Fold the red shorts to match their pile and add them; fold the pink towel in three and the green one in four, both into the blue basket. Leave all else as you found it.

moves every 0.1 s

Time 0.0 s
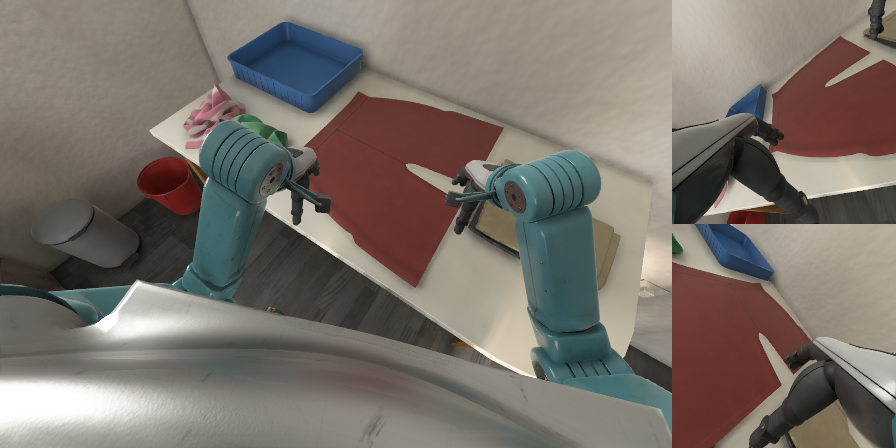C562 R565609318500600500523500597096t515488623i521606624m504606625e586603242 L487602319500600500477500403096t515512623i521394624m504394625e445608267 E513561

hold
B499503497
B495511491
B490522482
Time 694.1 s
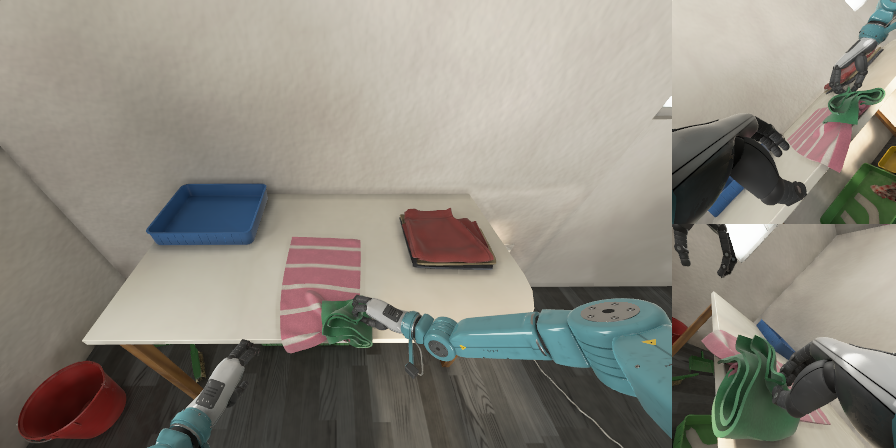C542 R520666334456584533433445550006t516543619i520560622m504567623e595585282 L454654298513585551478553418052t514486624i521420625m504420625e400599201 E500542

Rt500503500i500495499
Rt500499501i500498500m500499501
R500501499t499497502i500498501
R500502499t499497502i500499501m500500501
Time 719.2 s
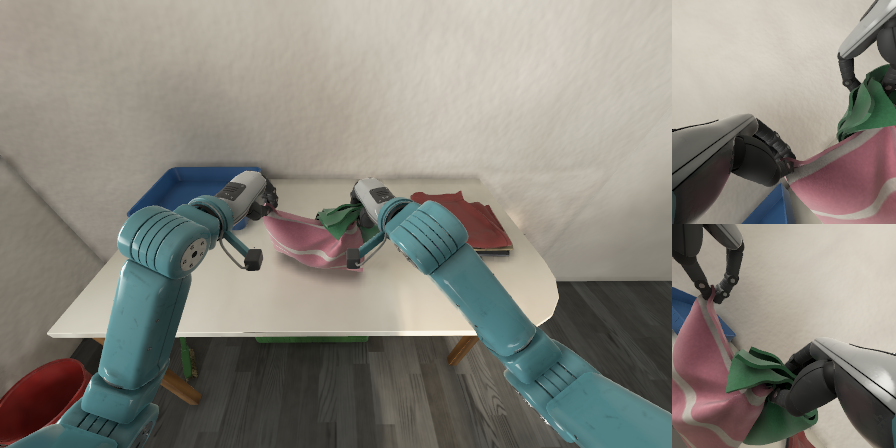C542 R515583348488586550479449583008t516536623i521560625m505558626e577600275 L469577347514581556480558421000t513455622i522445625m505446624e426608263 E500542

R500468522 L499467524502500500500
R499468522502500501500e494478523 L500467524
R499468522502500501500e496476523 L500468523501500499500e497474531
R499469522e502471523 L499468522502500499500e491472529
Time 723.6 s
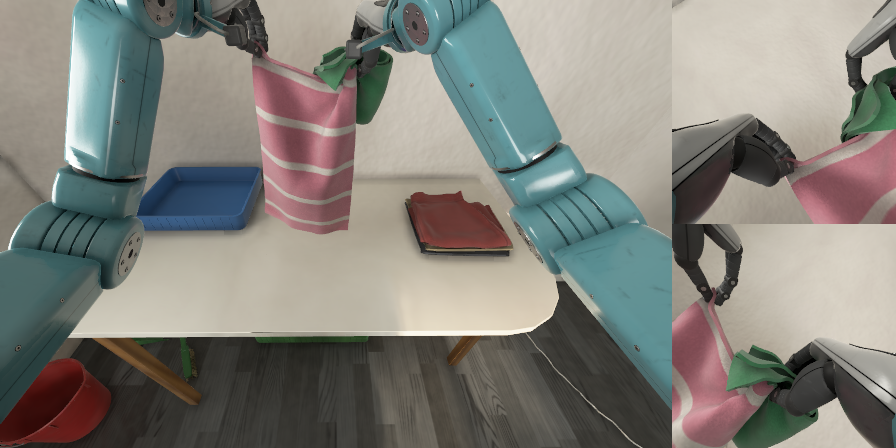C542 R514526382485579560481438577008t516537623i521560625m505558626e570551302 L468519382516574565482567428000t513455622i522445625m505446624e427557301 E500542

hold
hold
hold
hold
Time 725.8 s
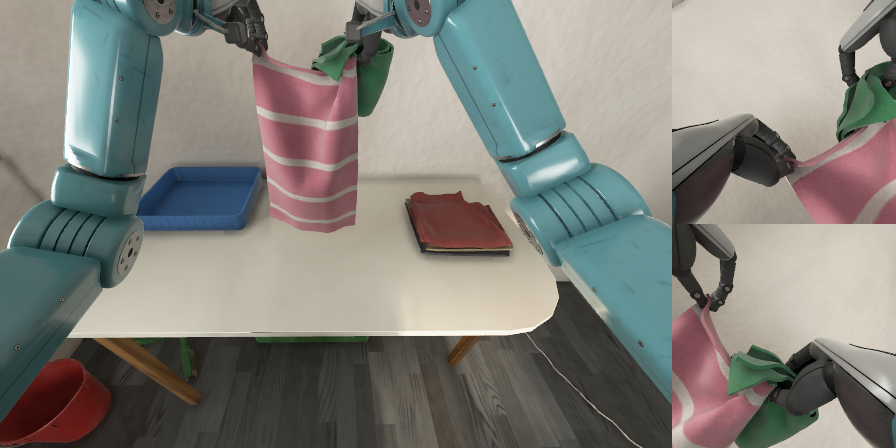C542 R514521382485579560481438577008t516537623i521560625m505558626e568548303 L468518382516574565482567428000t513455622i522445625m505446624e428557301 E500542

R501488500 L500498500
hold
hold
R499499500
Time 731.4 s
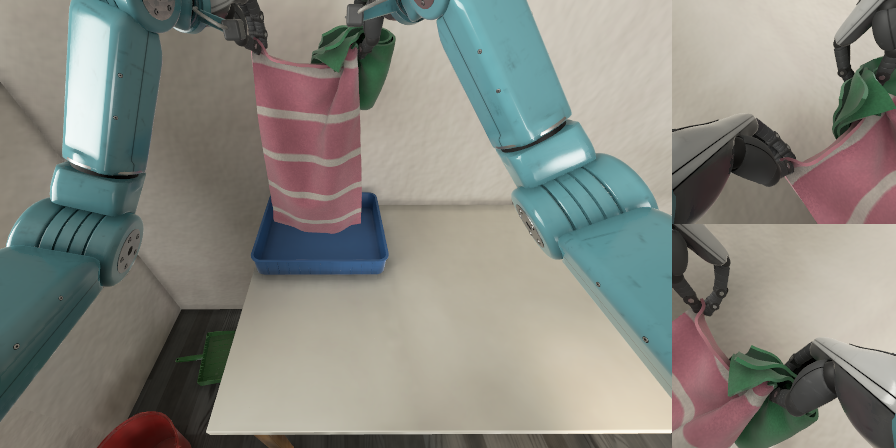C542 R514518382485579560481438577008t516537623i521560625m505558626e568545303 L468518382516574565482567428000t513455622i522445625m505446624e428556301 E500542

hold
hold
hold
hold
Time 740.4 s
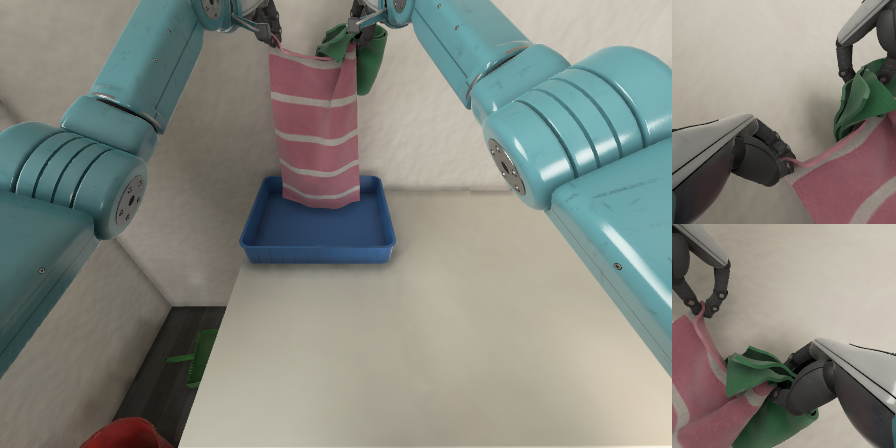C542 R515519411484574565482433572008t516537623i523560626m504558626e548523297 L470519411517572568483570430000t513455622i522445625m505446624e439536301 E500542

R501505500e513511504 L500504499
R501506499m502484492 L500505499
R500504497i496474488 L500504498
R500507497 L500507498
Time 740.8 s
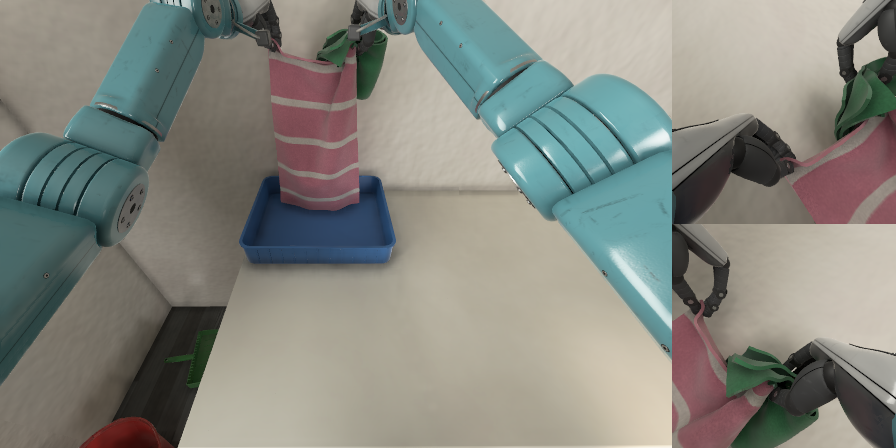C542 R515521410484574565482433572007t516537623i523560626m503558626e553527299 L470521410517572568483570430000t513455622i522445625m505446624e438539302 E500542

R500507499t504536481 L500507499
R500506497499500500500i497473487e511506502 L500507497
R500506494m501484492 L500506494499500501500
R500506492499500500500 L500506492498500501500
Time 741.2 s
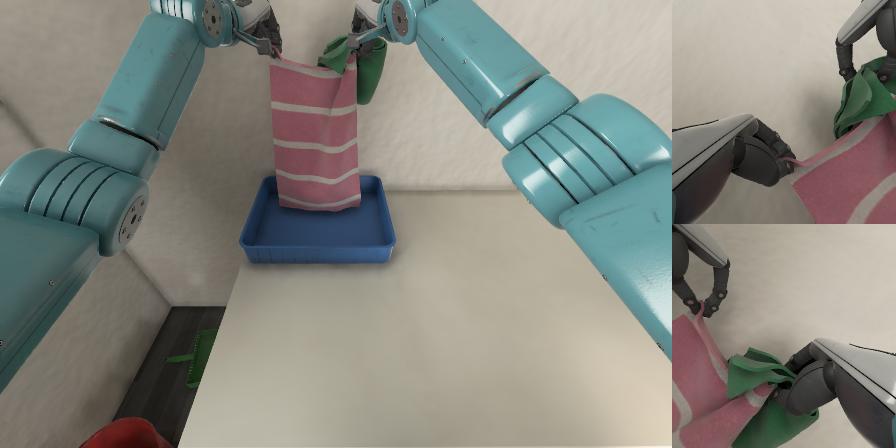C542 R515524408484575564482434573007t516537623i521560626m503558626e558531300 L470524408516572567482569430000t513455622i522445625m505446624e436543301 E500542

R500507491498500500500 L500507491
R500508489498500499500 L500508489498500500500
R500508488498500499500 L499509488
R500510487498500500500 L501509487498500501500
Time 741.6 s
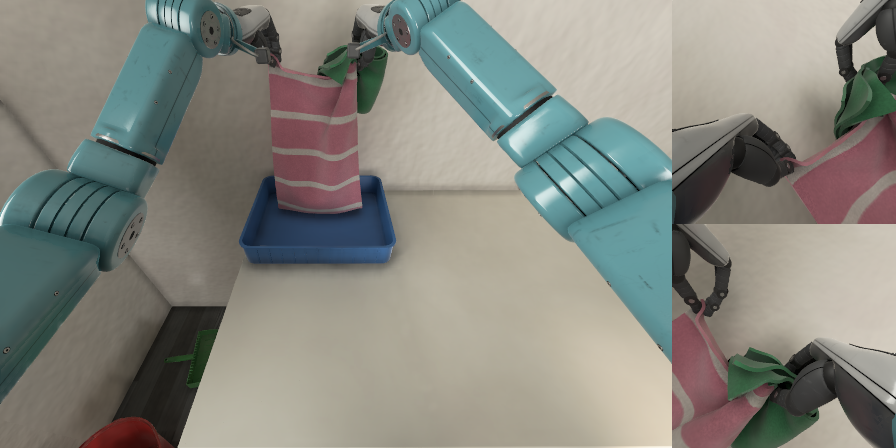C542 R515527403485576563482436574007t515537623i520560626m503557626e564536301 L470527403516574565482567428000t513455622i522445625m505446624e433548301 E500542

R500511487497500500500 L500511487
R501512486497500499500 L500512486498500500500
R500512484498500499500 L500514484498500500500
R500515483498500499500 L500514483
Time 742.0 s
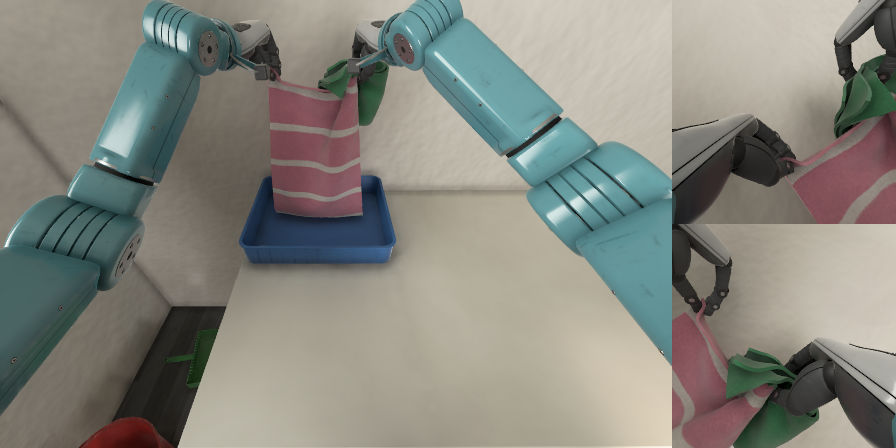C542 R515533397486578560481438576007t515537623i520560626m503557626e570541301 L470533397516576564482566427000t513455622i522445625m505446624e429555299 E500542

R500515483497500500500 L500515483498501500500
R500516483496500500500m502484492 L500516483498500501500
R500517483496500499500 L500517483497500501500
R500518482497500499500 L501519482e496519493
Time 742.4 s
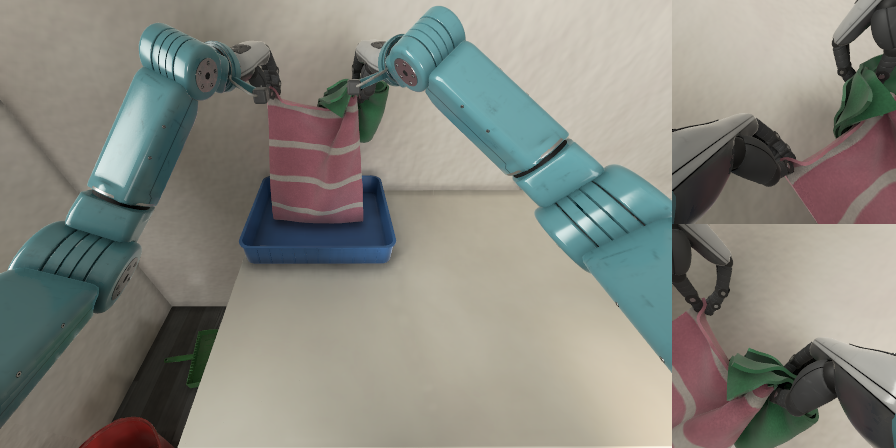C542 R515540390486581557480442579007t515536623i520559626m503557626e575547300 L470540390515578561481563425000t513455622i522445625m505447624e425563297 E500542

R500519482497500499500t505537481 L500519482497500500500
R500519483496500499500 L500519483497500500500
R500518484496500499500 L500518484497500501500
R499516486 L500517486
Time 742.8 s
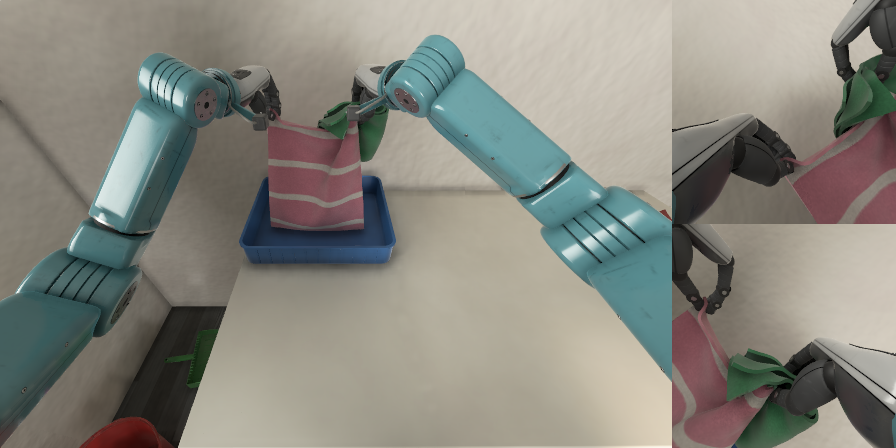C542 R515548382487584553480445581007t515536624i520559626m503557626e579553298 L470548382515580559481560423000t513455622i522445625m505446624e423571293 E500542

R500515487497500500500 L500515487498500501500
R500514487 L500514487
R500514488498500499500 L500514488498500500500
R500513489498500499500t505538480 L500514489497500500500
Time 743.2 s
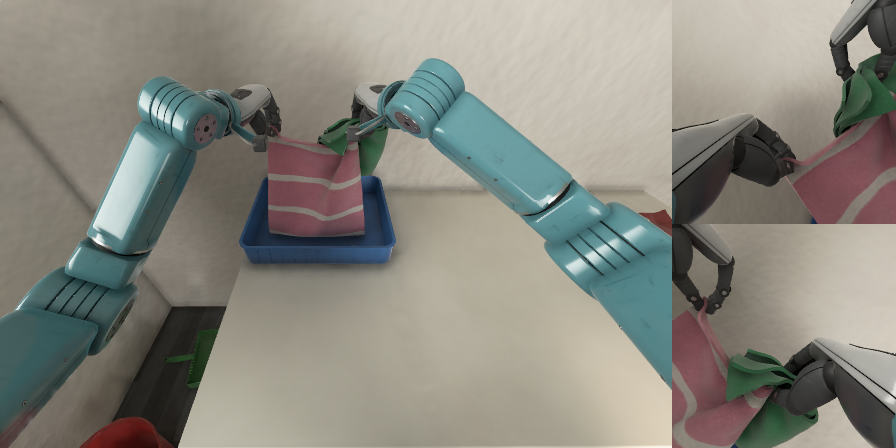C542 R515554377488585551480447582007t515536624i520559626m503557626e582557297 L470554377514581557481559421000t513455622i522445625m505446624e421576290 E500542

R500513489497500499500 L500512490
R500512490 L500512490498500501500
R500510492498500500500 L500511491498500501500
R500507495
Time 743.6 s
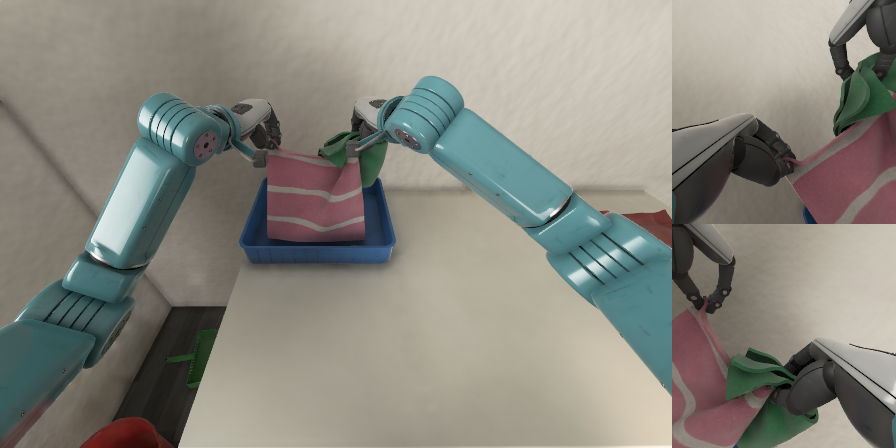C542 R515559373488586549479450584007t515536624i520559626m503557626e584560296 L470559373513583555480556420000t513455622i522445625m505446624e419580288 E500542

L501502499
hold
hold
hold
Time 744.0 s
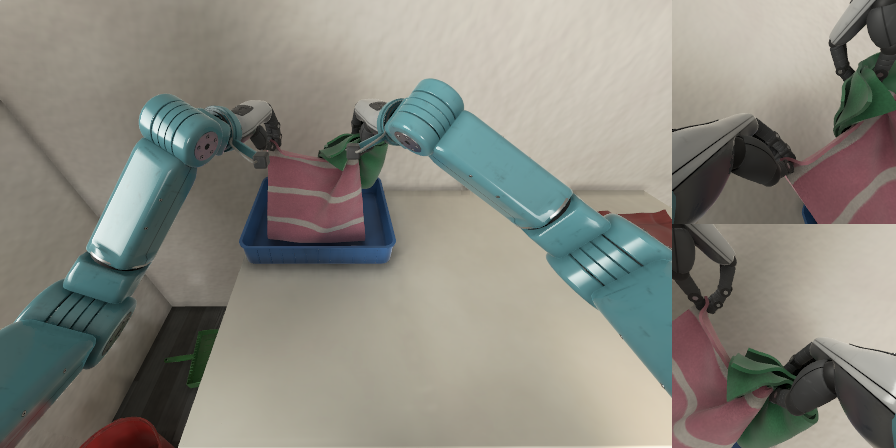C542 R515559373488586549479450584007t515536624i520559626m503557626e584561296 L470559373513583554480556420000t513455622i522445625m505446624e419580288 E500542

hold
hold
hold
hold
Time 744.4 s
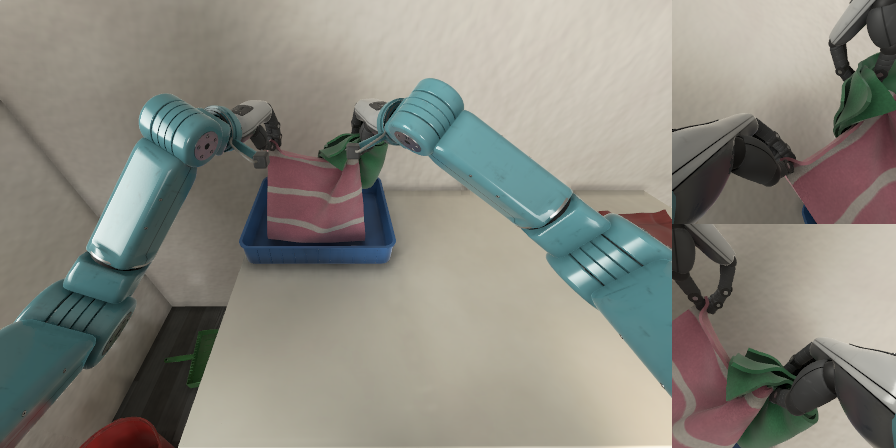C542 R515559373488586549479450584007t515536624i520559626m503557626e584561296 L470559373513583554480556420000t513455622i522445625m505446624e419580288 E500542

hold
hold
hold
R500503501 L500504500
R500506502 L500509501
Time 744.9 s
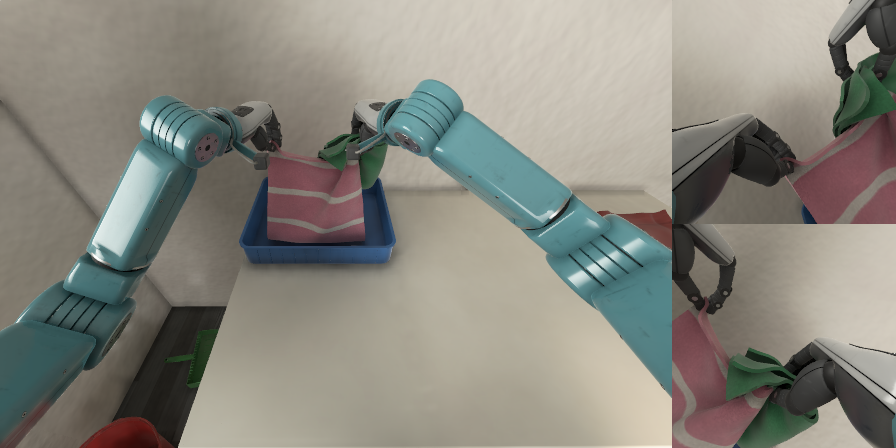C542 R515560373488586549479450584007t515536624i520559626m503557626e584561296 L470560373513583554480556420000t513455622i522445625m505446624e419580288 E500542

R500508503 L500512503
R500509504 L500512504
R500512506 L500514507
R500514509 L500516510
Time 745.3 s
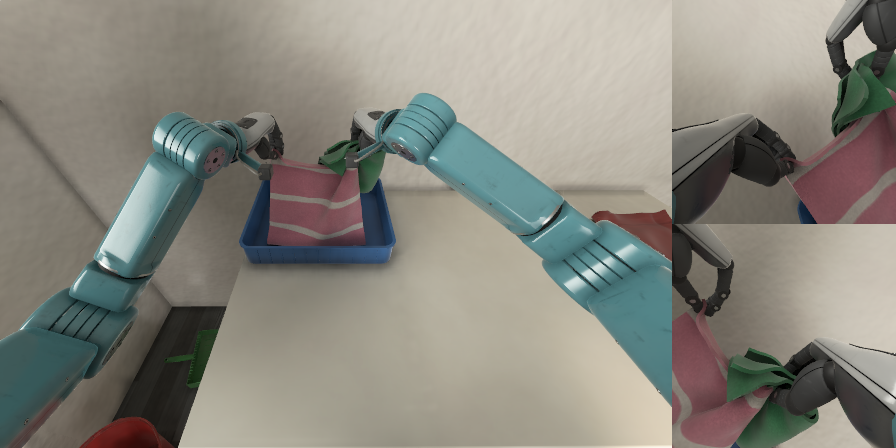C542 R515564376488587549479450584007t515536624i520559626m503557626e583563295 L470566376513583554480556420000t513455622i522445625m505446624e420583286 E500542

R500515513 L500517513
R500516516 L500517515
R500518517 L500518517
R500518517 L500518517
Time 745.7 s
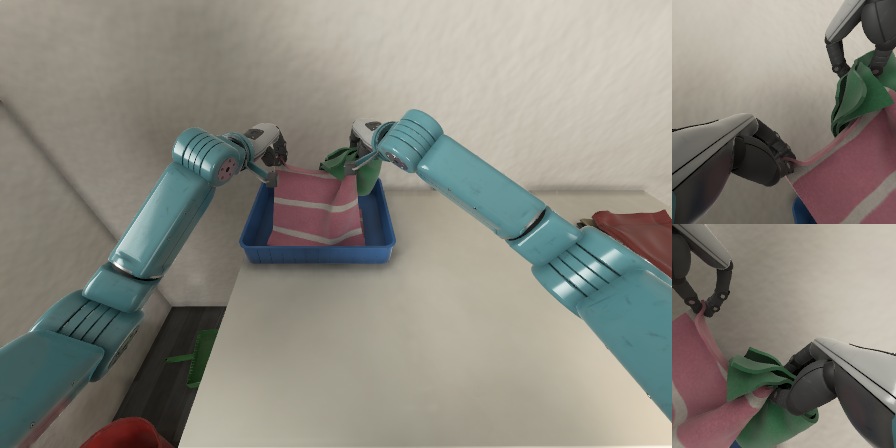C542 R515572382488587549479450584007t515536624i520559626m503557626e581565295 L470573382513583554480556419000t513455622i522445625m505446624e421584286 E500542

R500516516 L500517516
R500515515 L500515515501500500500
R500515515 L500515515
R500515515 L499515515
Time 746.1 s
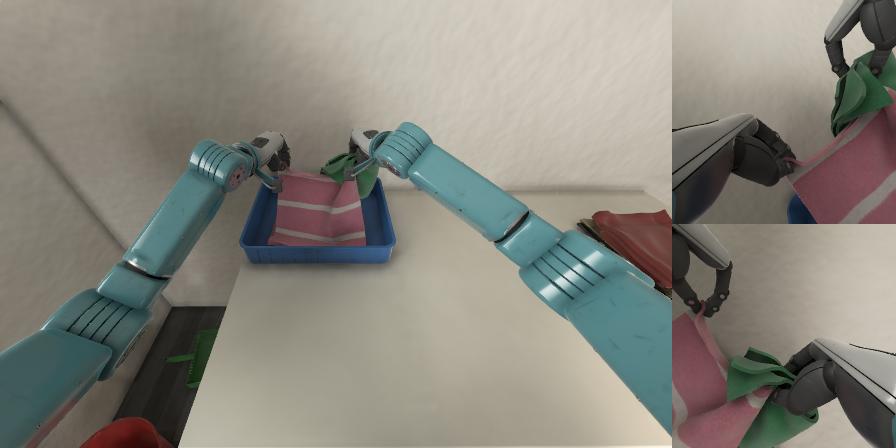C542 R515578389488587549479450584007t515536624i520559626m503557626e577567295 L470580389513583555480556420000t513455622i522445625m505446624e424584287 E500542

R500514515 L500514515501500499500
R500514515 L500514515
R500513514 L500514514
R500513513 L500513513
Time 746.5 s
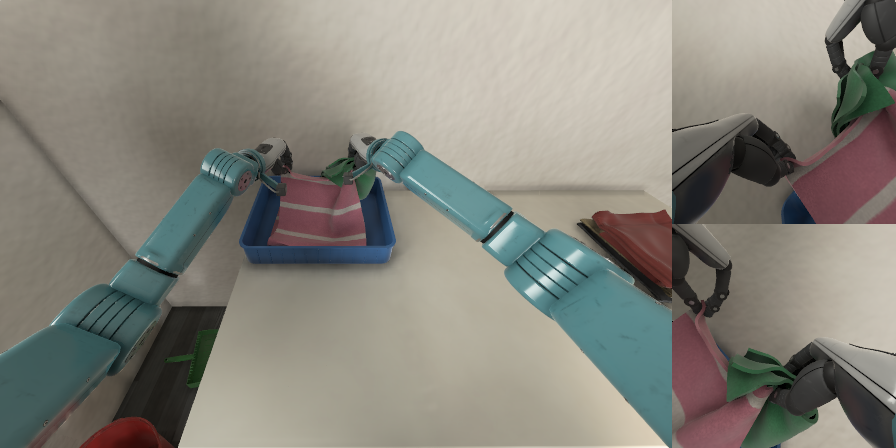C542 R515584395488587549479450584007t515536624i520559626m503557626e573567296 L470586395514582555480557420000t513455622i522445625m505446624e427584288 E500542

R500512513 L500512513501500500500
R500512513 L500512513
R500511512 L500512512
R500511512 L500511511
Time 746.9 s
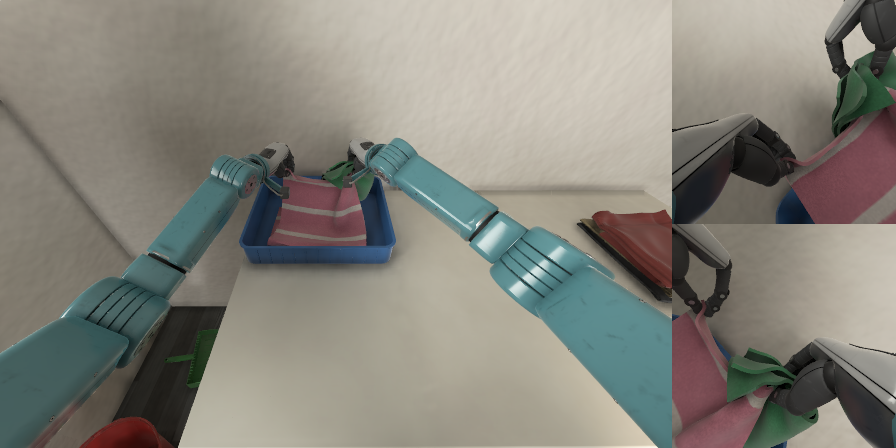C542 R515589400488587549479450584007t515536624i520559626m503557626e568567297 L470591400514582556480558421000t513455622i522445625m505446624e430582289 E500542

R500510512 L500511511501500500500
R500510511 L499510512
R500510511 L500510511
R500510511 L501510510
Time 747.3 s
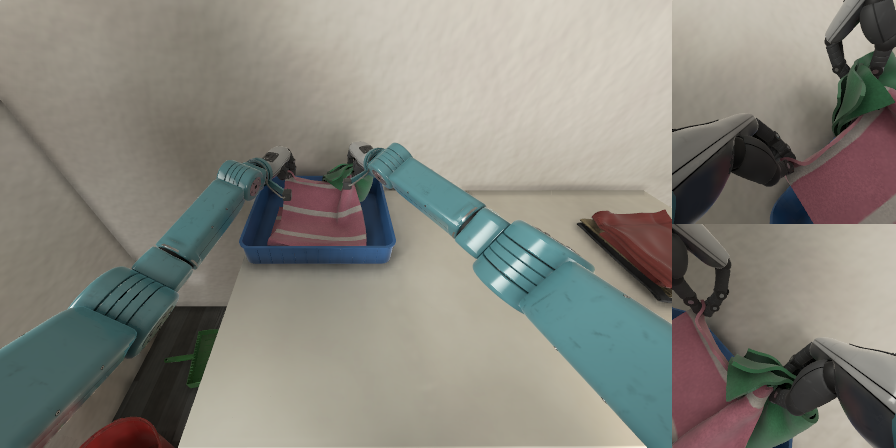C542 R515594405488587549479450584007t515536624i520559626m503557626e562565298 L470596405514581557480558421000t513455622i522445625m505447624e433579291 E500542

R499509510 L500510510
R500508509 L500508510501500500500
L500505506
R500501502
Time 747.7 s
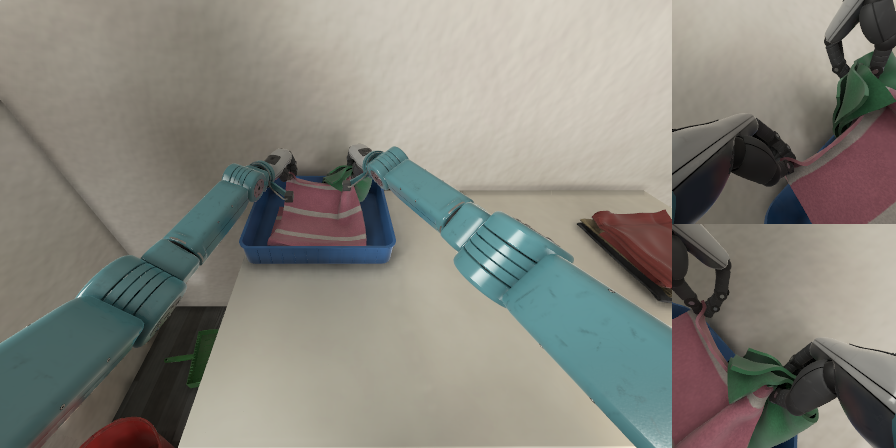C542 R515597408488587549479450584007t515536624i520559626m503557626e555562298 L470599408514581557480559422000t513455622i522445625m505447624e436576293 E500542

hold
R500500500
hold
hold
hold
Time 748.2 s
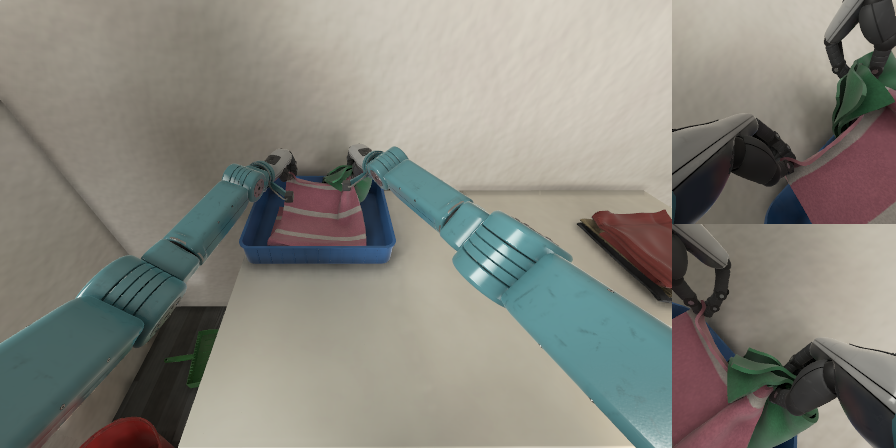C542 R515597408488587549479450584007t515536624i520559626m503557626e554561298 L470599408514581557480559422000t513455622i522445625m505447624e436576294 E500542

hold
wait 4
R500493496 L500494495
R500487491 L500487491
R501483488 L499484488499500500500
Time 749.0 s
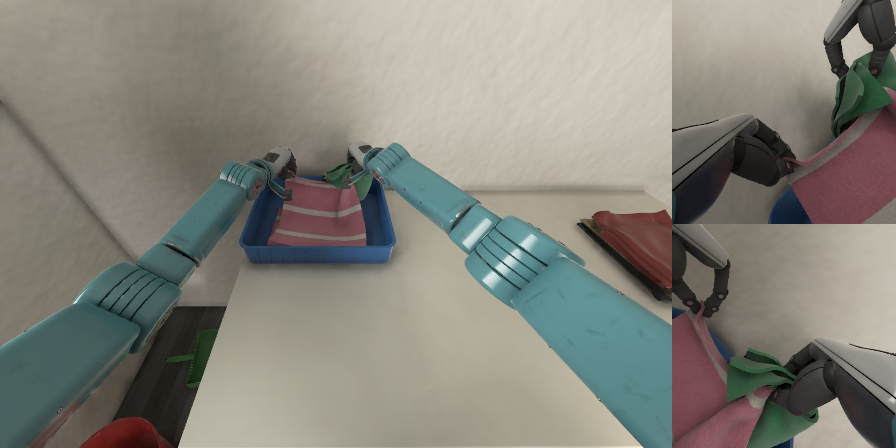C542 R515593406488586549479450584007t515536624i520559626m503557626e559563298 L470595406514581557480559422000t513455622i522445625m505447624e434578292 E500542

R500483487 L500483488
R500482487e521500500 L500483488
R500482487 L500482487
R500481486 L500482486499500500500
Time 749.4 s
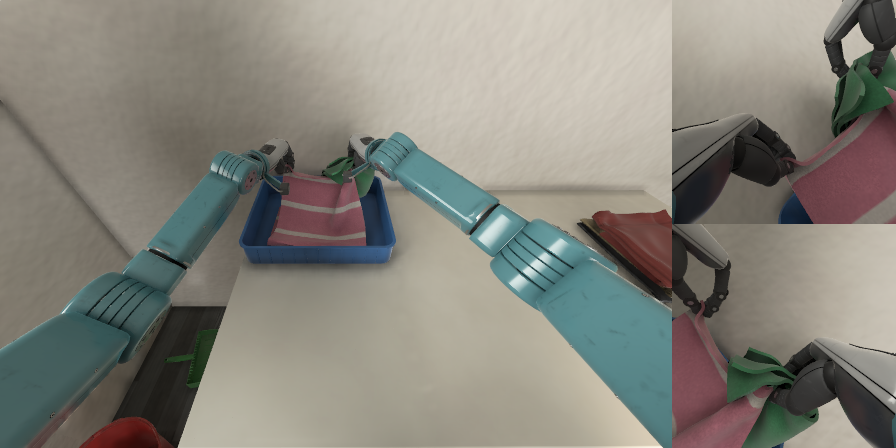C542 R515586400488586549479450584007t515536624i520559626m503557626e567564298 L470588400514581557480558421000t513455622i522445625m505447624e430581290 E500542

R500481486 L500481486
R500480485 L500480485e489499498
R500478484 L500479484499500500500
R500477483 L500478483
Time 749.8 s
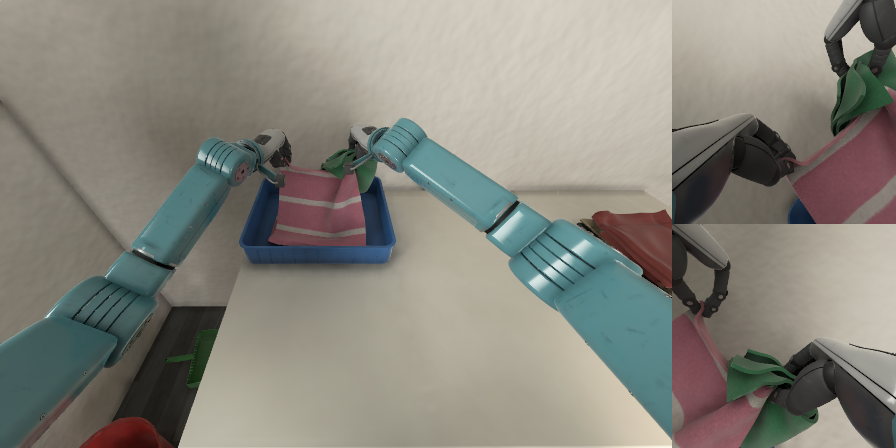C542 R515577394488586549479450584007t515536624i520559626m503557626e573564297 L470579394514582556480557420000t513455622i522445625m505447624e426581289 E500542

R500477482 L501477483
R500477482 L500477482
R500476482 L500476482499500500500
R500476482 L500476482
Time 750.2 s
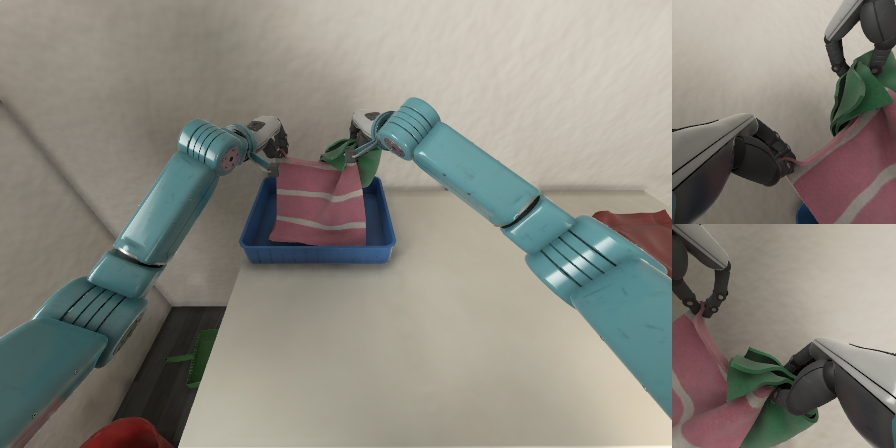C542 R515567386488586549479449584007t515536624i520559626m503557626e578562297 L470569386514582555480557420000t513455622i522445625m505447624e423581289 E500542

R500477482 L500476482499500501500
R500476483 L500476483
R500474483e507486502 L500474483
R500474483 L500474483
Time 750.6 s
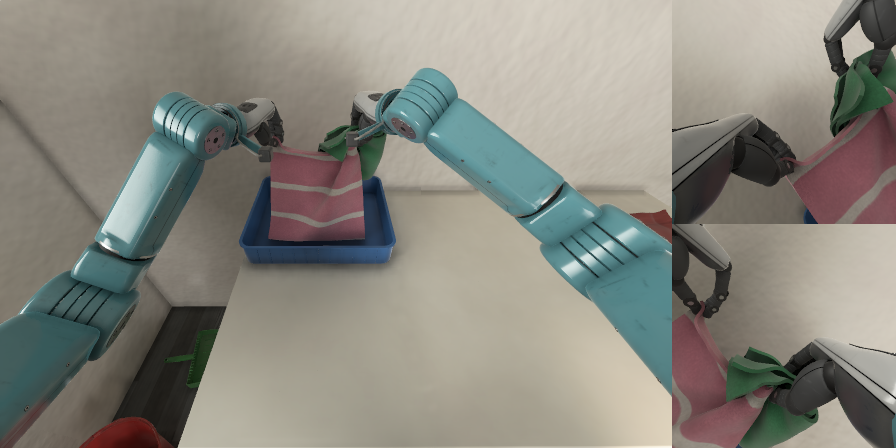C542 R515556379488586549479449584007t515536624i520559626m503557626e581558297 L470559379513583555480556420000t513455622i522445625m505447624e421578290 E500542

R500475483 L500475484
R500479485 L500480485
R500486486 L500486486
R500493488 L500493488
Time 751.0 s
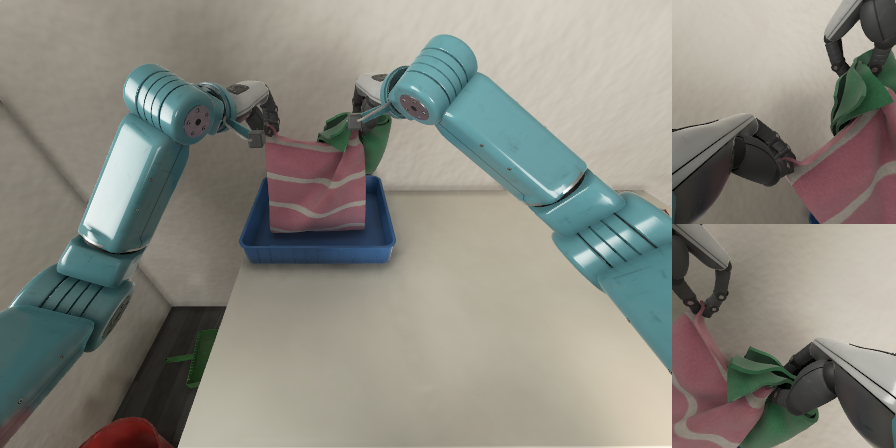C542 R515549372488586549479450584007t515536624i520559626m503557626e583554297 L470551372513583555480556420000t513455622i522445625m505447624e420575291 E500542

R500497490 L500498490
R500499491 L500500491
R500500492 L500500492
R500500493 L501500493
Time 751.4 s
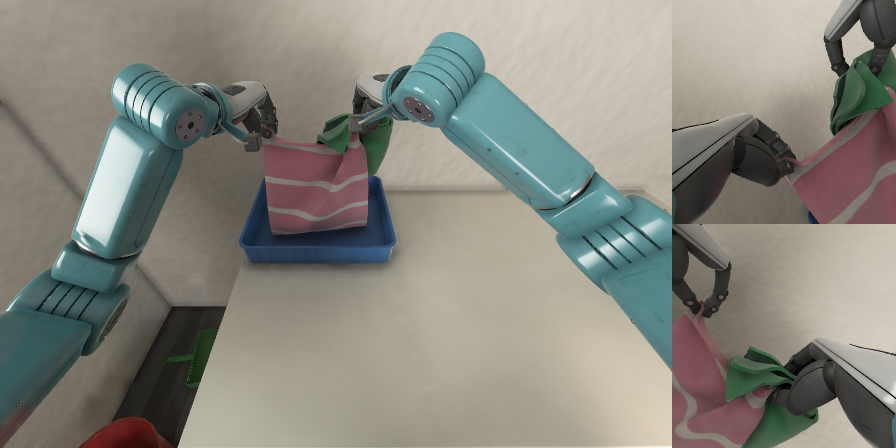C542 R515548369488586549479450584007t515536624i520559626m503557626e584554297 L470551369513583555480556420000t513455622i522445625m505446624e419576290 E500542

R500500494 L500500495
L500500497
hold
hold
